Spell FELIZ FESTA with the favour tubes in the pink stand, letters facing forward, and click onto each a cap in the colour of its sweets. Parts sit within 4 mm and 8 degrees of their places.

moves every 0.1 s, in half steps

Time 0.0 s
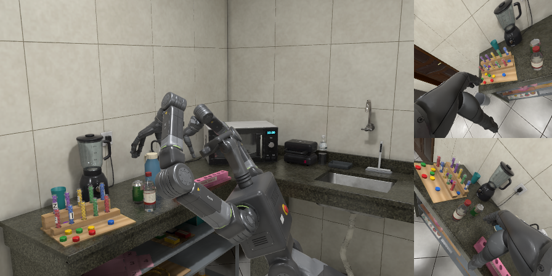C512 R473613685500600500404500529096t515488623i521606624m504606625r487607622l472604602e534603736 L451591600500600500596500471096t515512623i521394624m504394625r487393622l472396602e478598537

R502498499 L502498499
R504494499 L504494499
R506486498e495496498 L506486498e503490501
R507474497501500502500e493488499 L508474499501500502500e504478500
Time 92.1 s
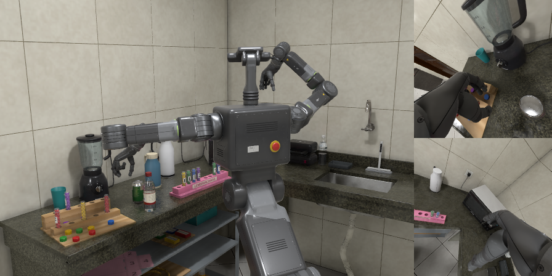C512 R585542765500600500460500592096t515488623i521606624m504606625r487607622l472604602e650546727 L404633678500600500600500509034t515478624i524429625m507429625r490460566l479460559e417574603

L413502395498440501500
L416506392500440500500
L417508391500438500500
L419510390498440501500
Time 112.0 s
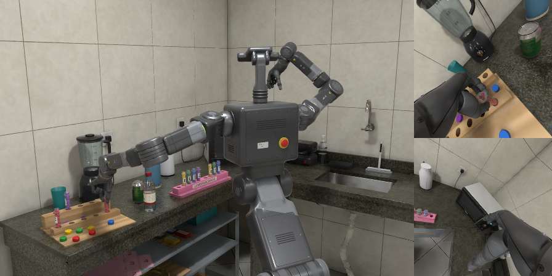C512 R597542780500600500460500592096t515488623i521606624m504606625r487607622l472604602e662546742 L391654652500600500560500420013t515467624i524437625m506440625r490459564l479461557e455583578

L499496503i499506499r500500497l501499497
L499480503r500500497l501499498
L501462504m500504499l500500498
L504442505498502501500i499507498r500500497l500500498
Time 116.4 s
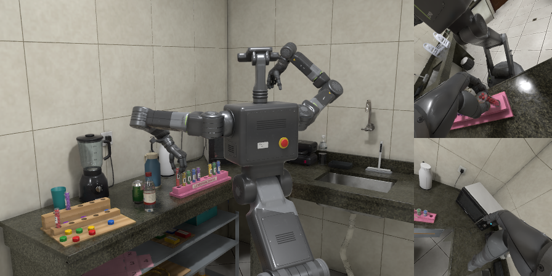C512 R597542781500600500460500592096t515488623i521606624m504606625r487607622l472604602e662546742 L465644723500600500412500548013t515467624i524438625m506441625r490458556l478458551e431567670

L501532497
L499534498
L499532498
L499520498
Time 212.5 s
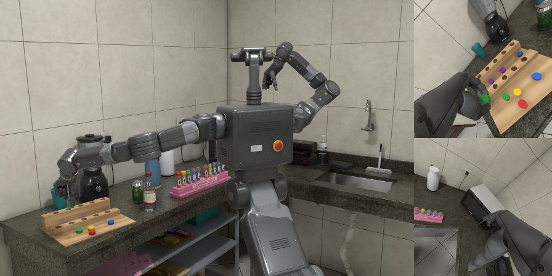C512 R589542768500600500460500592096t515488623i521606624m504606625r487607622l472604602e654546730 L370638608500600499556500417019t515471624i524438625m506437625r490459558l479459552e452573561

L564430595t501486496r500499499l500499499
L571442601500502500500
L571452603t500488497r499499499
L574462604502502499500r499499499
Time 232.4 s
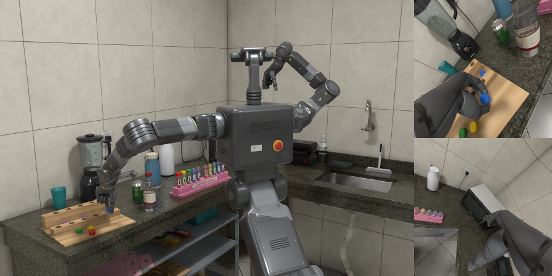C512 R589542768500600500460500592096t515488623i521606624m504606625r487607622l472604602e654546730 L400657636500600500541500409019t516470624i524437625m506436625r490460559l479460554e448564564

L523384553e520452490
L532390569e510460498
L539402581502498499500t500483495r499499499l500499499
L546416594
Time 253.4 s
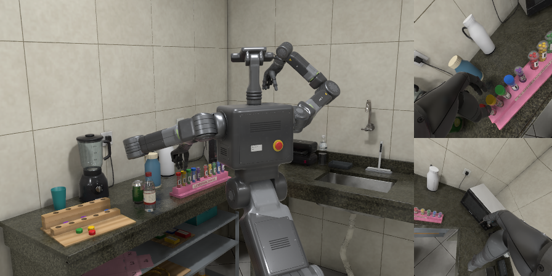C512 R589542769500600500460500592096t515488623i521606624m504606625r487607622l472604602e654546730 L470639728500600500557500418033t515477624i524429625m506429625r490460561l478461555e426596654

L428464449500472500500r500501505e473468444
L407472434500462500500r500500504l501500504e469464422
L393480422500458500500e473464405
L391484421500456500500r500500501e480466402
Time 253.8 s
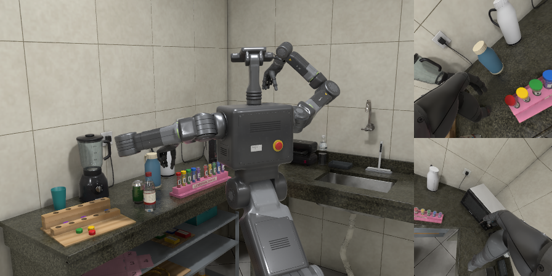C512 R589542769500600500460500592096t515488623i521606624m504606625r487607622l472604602e654546730 L451634715500600500576500435033t515477624i524429625m507429625r490460565l479461559e420589640

L390490419500454500500r500500501e486464400
L393492420500454500500e492462404
L392494418498454501500e497460406
L393494420498454501500
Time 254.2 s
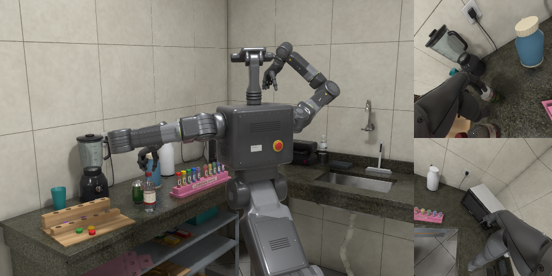C512 R589542769500600500460500592096t515488623i521606624m504606625r487607622l472604602e654546730 L429633699500600500593500462033t515477624i524429625m507429625r490460566l479461560e418582620

L394496420500454500500
L396498417500454500500
L397498414500454500500
L396498412498454501500
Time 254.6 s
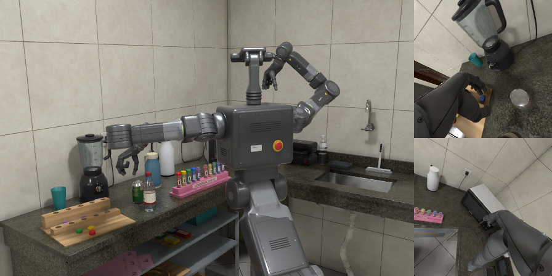C512 R589542769500600500460500592096t515488623i521606624m504606625r487607622l472604602e654546730 L408633682500600500600500494033t515477624i524429625m507429625r490460566l479461560e421574604

L399500414498454501500
L400504411498452501500
L402506412500452500500
L401508410501452502500
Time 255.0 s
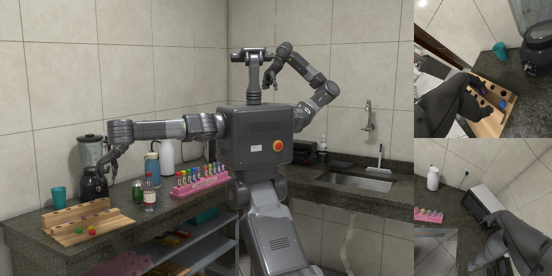C512 R589542768500600500460500592096t515488623i521606624m504606625r487607622l472604602e654546730 L388634664501600500596499526033t515477624i524429625m507429625r490460566l479461560e424568595

L403514409501454502500
L405520409498454501500
L407528408498454501500
L410538411498454501500
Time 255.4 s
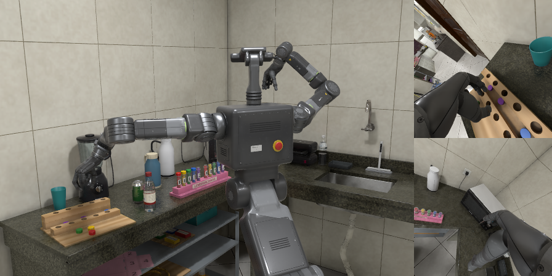C512 R589542768500600500460500592096t515488623i521606624m504606625r487607622l472604602e654546730 L368639646500600500583500556033t515477624i524429625m507429625r490460566l479461560e425567593

L416552415501456502500
L426566424501462502500
L445580442498472501500
L464586463498480501500
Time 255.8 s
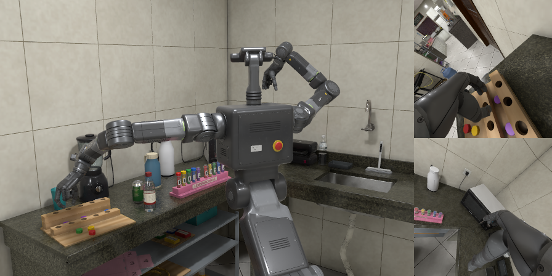C512 R589542768500600500460500592096t515488623i521606624m504606625r487607622l472604602e654546730 L355653631501600500567499574033t515477624i524429625m507429625r490460566l479461560e423571598

L483574485
L494554496
L501526502
hold
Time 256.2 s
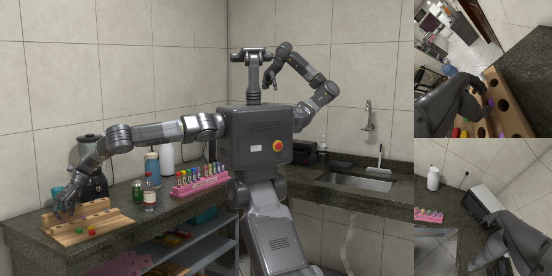C512 R589542769500600500460500592096t515488623i521606624m504606625r487607622l472604602e654546730 L353663630500600500565500576033t515477624i524429625m507429625r490460566l479461560e421576603

L503498501
hold
hold
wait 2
L504496505
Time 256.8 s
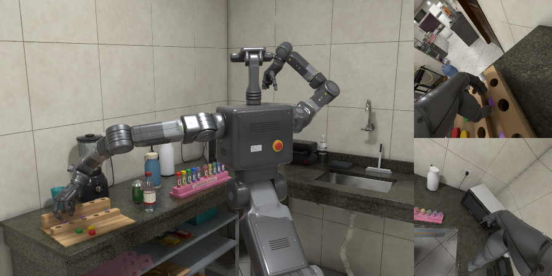C512 R589542768500600500460500592096t515488623i521606624m504606625r487607622l472604602e654546730 L353663630500600500565500576033t515477624i524429625m507429625r490460566l479461560e421576603

hold
hold
hold
L501508502
L500520504
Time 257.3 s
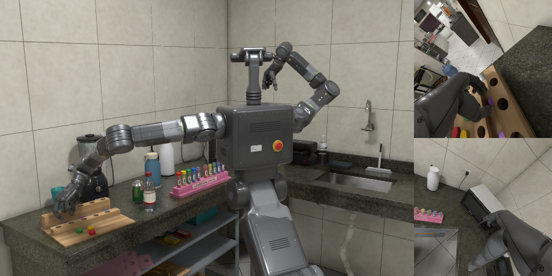C512 R589542768500600500460500592096t515488623i521606624m504606625r487607622l472604602e654546730 L353663630500600500565500576033t515477624i524429625m507429625r490460566l479461560e421577603

L500528504
L499528503500498500500
L501528502
L503524501
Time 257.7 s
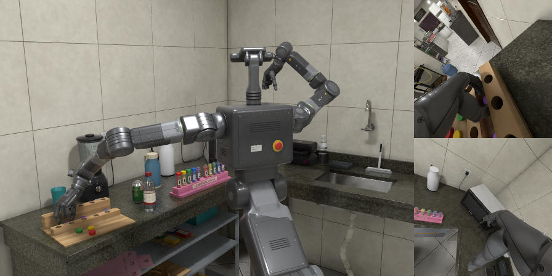C512 R589542768500600500460500592096t515488623i521606624m504606625r487607622l472604602e654546730 L353669631500600500565500576033t515477624i524429625m507429625r490460566l479461560e421580606

L502512499
L501502502
hold
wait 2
Lt500496500i500504500m500504500
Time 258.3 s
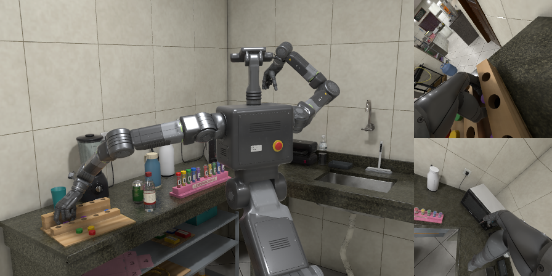C512 R589542768500600500460500592096t515488623i521606624m504606625r487607622l472604602e654546730 L353671631500600500565500576033t515477624i524429625m507429625r490460566l479461560e421581606

Li500509500
Lt500496500i500504500m500504500
Lt500497500i500504500m500504500
Lt500501500i499500500m500504500
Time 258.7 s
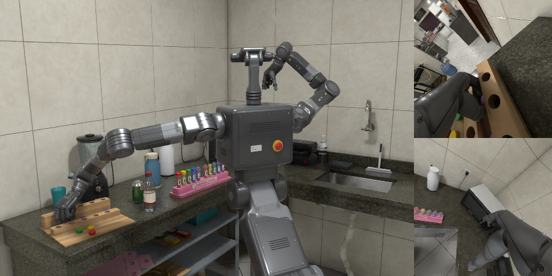C512 R589542768500600500460500592096t515488623i521606624m504606625r487607622l472604602e654546730 L353671631500600500565500576024t515473624i524435625m507433625r490460566l479461560e421581606

Lt501496499i499502499m500501499
Lt502484496i499507498m499505498r500500498l500500498
Lt503473491i498512496m499510495r500500497
L502488499t503472490i498514496m499512495r500500497l501500497
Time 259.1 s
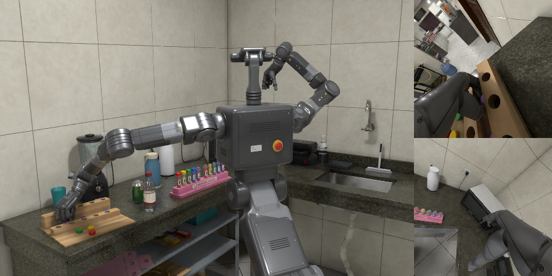C512 R589542768500600500460500592096t515488623i521606624m504606625r487607622l472604602e654546730 L353671631500600500565500576019t515470623i524435625m506437624r490460564l479461558e421581606

L502472499i498517495m500512495r500500497
L501452502t502479492i498515495m500510496r500500497l501499497
L501438502t501486496i498512497m500507498r500500497
L509424507498504501500t502487496i498510497m500506498r500500497l500500498
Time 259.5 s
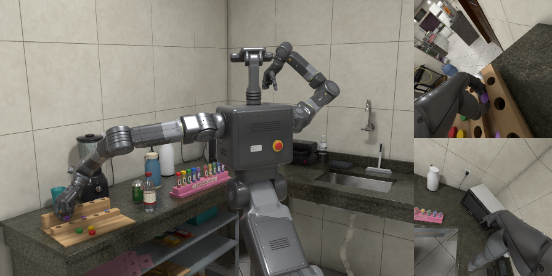C512 R589542768500600500460500592096t515488623i521606624m504606625r487607622l472604602e654546730 L353663631500600500565500576018t514470624i524435625m506437624r490460561l479460555e421577603

L522410517500508500500t502488497i499509498m500505499r500499497l500500498
L543406537500516500500t502489497m500504499l500500498
L564410558500526500500t502488496m500505498r500499498l500499498
L583426572500534500500t502487496i498509497
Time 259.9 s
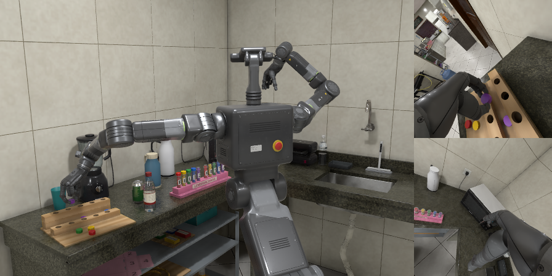C512 R589542768500600500460500592096t515488623i521606624m504606625r487607622l472604602e654546730 L360646638500600500573500569019t514470624i525436626m506437625r490459558l479460552e424569596

L594440583500538500500t502486496r499499498l500499499e510486477
L600456587499538498500
L602466593499540498500i498509497r500499499l500499499
L601474591499542498500t502485496i498510497m500505498r500498499
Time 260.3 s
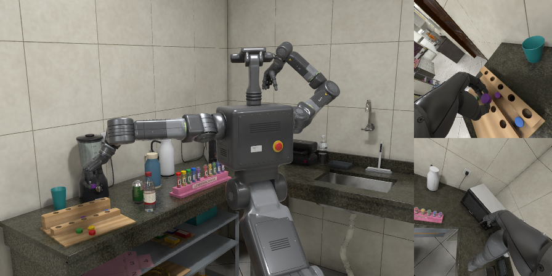C512 R589542768500600500460500592096t515488623i521606624m504606625r487607622l472604602e654546730 L380636654499600500588501547019t514470624i524436625m506437624r490458556l478459551e425567593

L604482592499542498500
L606486593499542498500t502484495
L604488592500542500500
L603492590502542499500e481530555
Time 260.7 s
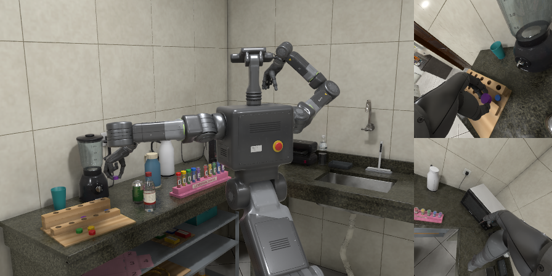C512 R589542768500600500460500592096t515488623i521606624m504606625r487607622l472604602e654546730 L401633673499600499598501520019t514470624i524436625m506437624r490457556l478458551e422572600

L604494592501542497500t502488497i499508498m500504499e481532566
L604496592499542498500t502490498i499507498m500503499e482534578
L604498592500542500500
L606498591500542500500t502490498m500503499
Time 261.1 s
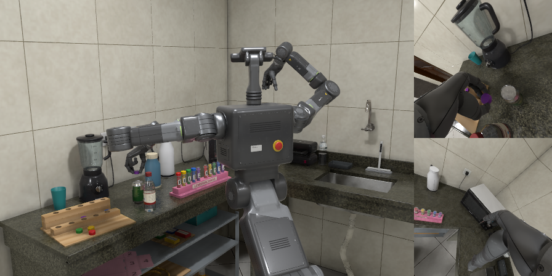C512 R589542769500600500460500592096t515488623i521606624m504606625r487607622l472604602e654546730 L422632691499600500600501490019t515471624i524436625m506437625r490457556l478458551e419579615

L604498592500542500500
L604500592499542498500
L603502590501542497500t501491497m500502499
L603502590502542499500e519528607
